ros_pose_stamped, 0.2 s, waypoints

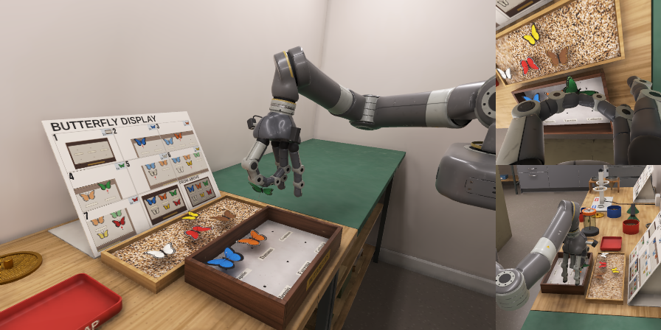R 501 248 924, 7 19 -98, -24 -95 -21, 0, tips 0 -10 157, 30 95 176, 0 7 160, -30 95 176. Base. Camera 132 819 1156, 57 -78 -26, -80 -60 5
pose: {position: {x: 0.5008, y: 0.2480, z: 0.9244}, orientation: {x: -0.987, y: 0.124, z: -0.021, w: 0.101}}
gripper: {position: 0.0000}
thumb: {thumb_x: 0.0000, thumb_y: -0.0102, thumb_z: 0.1573}
index: {index_x: 0.0303, index_y: 0.0950, index_z: 0.1762}
middle: {middle_x: 0.0000, middle_y: 0.0068, middle_z: 0.1598}
ring: {ring_x: -0.0303, ring_y: 0.0951, ring_z: 0.1762}
base: {forward: 0.0000, left: 0.0000, turn_left: 0.000}

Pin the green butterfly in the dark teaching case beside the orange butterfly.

pose: {position: {x: 0.4893, y: 0.2474, z: 0.9231}, orientation: {x: -0.998, y: 0.009, z: 0.014, w: 0.053}}
thumb: {thumb_x: 0.0000, thumb_y: -0.0035, thumb_z: 0.1532}
index: {index_x: 0.0303, index_y: 0.0949, index_z: 0.1762}
middle: {middle_x: 0.0000, middle_y: -0.0033, middle_z: 0.1536}
ring: {ring_x: -0.0303, ring_y: 0.0950, ring_z: 0.1762}
base: {forward: 0.0001, left: 0.0000, turn_left: 0.000}
